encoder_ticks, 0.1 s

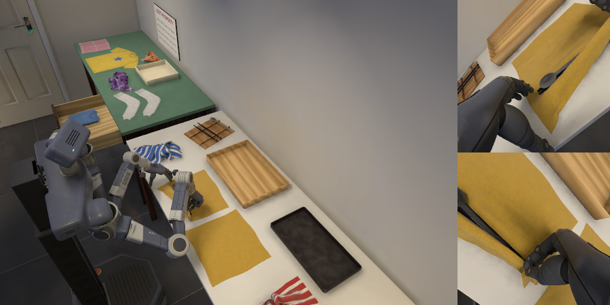R joints 29 65 -68 93 55 -103 43, 472 -108 854, -42 -6 -91, 90 13 -42, 0, tips 15 40 126, 24 46 124, 7 51 127, -10 43 56, -22 42 51. L joints -77 47 83 128 -29 -92 -40, 412 139 847, 0 0 -100, -99 14 0, 96, tips 15 11 123, 21 -104 125, 4 -105 125, -13 -104 122, -28 -100 105. Torso joints 485. Base. Camera 112 -1120 2159, 38 65 -66, 87 -50 0
2379,2790,1280,3101,2678,880,2536,0,15,40,126,24,46,124,7,51,127,-10,43,56,-22,42,51,1175,2580,2998,3503,1714,1006,1591,96,15,11,123,21,-104,125,4,-105,125,-13,-104,122,-28,-100,105,485,0,0,2048

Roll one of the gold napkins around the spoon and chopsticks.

2379,2790,1280,3101,2678,880,2536,0,16,55,120,22,43,123,6,44,123,-10,44,55,-21,41,52,1168,2580,2999,3503,1708,1011,1600,74,15,-4,124,21,-89,126,4,-94,125,-13,-93,122,-28,-92,109,485,0,0,2048
